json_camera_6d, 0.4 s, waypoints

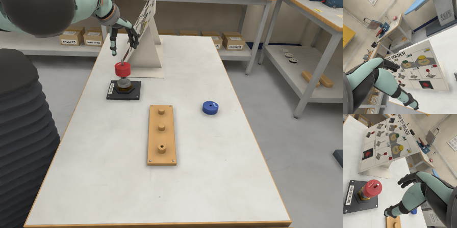R -150 -210 754, -3 77 63, 64 -47 61, 66, tips 13 0 105, 20 78 105, 5 78 105. L -231 -443 815, -5 77 64, -74 40 -54, 81, tips 13 10 103, 18 -89 104, 3 -90 105. Base. Camera 525, 5 -77 -64
{"right": {"position": [-0.150, -0.210, 0.754], "rotation": [-0.767, -0.423, 0.482, 0.641, -0.471, 0.606], "gripper": 0.066, "thumb": [0.013, 0.000, 0.105], "index": [0.020, 0.078, 0.105], "middle": [0.005, 0.078, 0.105]}, "left": {"position": [-0.231, -0.443, 0.815], "rotation": [0.666, 0.504, -0.550, -0.744, 0.396, -0.538], "gripper": 0.081, "thumb": [0.013, 0.010, 0.103], "index": [0.018, -0.089, 0.104], "middle": [0.003, -0.090, 0.105]}, "base": [0.000, 0.000, 0.000]}

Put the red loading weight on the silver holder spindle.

{"right": {"position": [-0.128, -0.185, 0.705], "rotation": [-0.767, -0.423, 0.482, 0.641, -0.469, 0.608], "gripper": 0.066, "thumb": [0.013, 0.000, 0.105], "index": [0.020, 0.079, 0.105], "middle": [0.005, 0.078, 0.105]}, "left": {"position": [-0.231, -0.442, 0.814], "rotation": [0.666, 0.504, -0.550, -0.744, 0.398, -0.537], "gripper": 0.081, "thumb": [0.013, 0.010, 0.103], "index": [0.018, -0.089, 0.104], "middle": [0.003, -0.090, 0.105]}, "base": [0.000, 0.000, 0.000]}
